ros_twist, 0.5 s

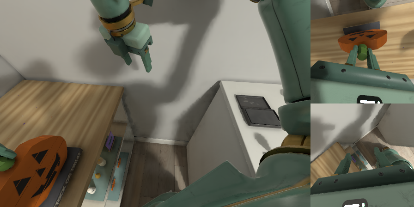R 498 -134 247, 19 -27 -94, -83 -55 -1, 64. L 381 221 195, 1 1 -100, -59 81 1, 26. Base. Camera 183 -34 456, 56 -28 -78, -45 -89 0

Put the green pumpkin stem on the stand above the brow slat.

right_twist: {linear: {x: 0.000, y: 0.000, z: 0.000}, angular: {x: 0.00, y: 0.00, z: 0.00}}
right_gripper: {position: 0.064}
left_twist: {linear: {x: 0.001, y: 0.000, z: -0.007}, angular: {x: 0.00, y: 0.00, z: 0.00}}
left_gripper: {position: 0.016}
cmd_vel: {linear: {x: 0.000, y: 0.000}, angular: {z: 0.000}}
